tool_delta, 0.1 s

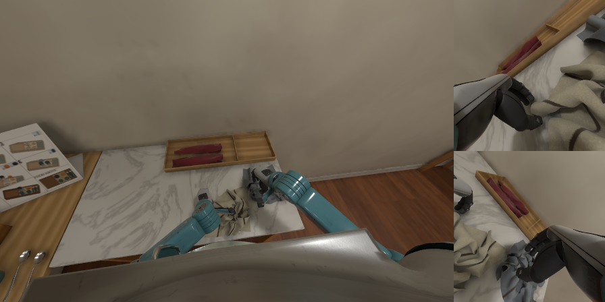R 129 574 267, 0 100 0, -30 0 95, 39, tips 15 20 124, 21 74 125, 4 74 126. L -86 673 224, 0 100 2, 36 2 -93, 36, tips 15 -21 124, 21 -72 126, 4 -72 125. Base. Camera 1543, 0 79 61, 100 0 0

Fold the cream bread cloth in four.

R500500500500500500501t500500500i500499500m500500500 L500501507500500500501t500501500i500500500m500499500 B500500500
